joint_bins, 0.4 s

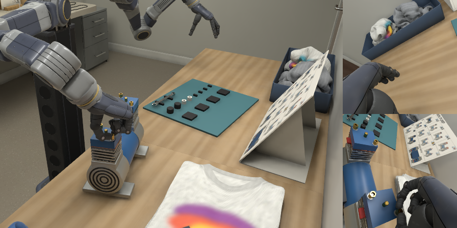R joints 72 88 -82 48 120 -90 -82, 480 -499 978, 0 0 -100, 50 86 0, 0, tips 12 37 107, 23 55 109, 7 45 69, -10 41 63, -22 41 56. L joints 92 47 -51 116 50 -98 5, 374 447 975, 0 0 -100, -97 -26 0, 96, tips 15 12 123, 21 -106 124, 4 -106 125, -13 -107 122, -28 -104 102. Torso joints 552. Base. Camera 858 -1070 1425, -33 81 -49, 91 40 5

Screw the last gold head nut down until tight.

128 128 128 128 128 128 128 1 131 128 127 127 128 128 128 128 128 128 128 128 128 128 128 128 128 128 128 128 128 128 255 128 128 128 128 128 128 128 128 128 128 128 128 128 128 128 128 128 128 128
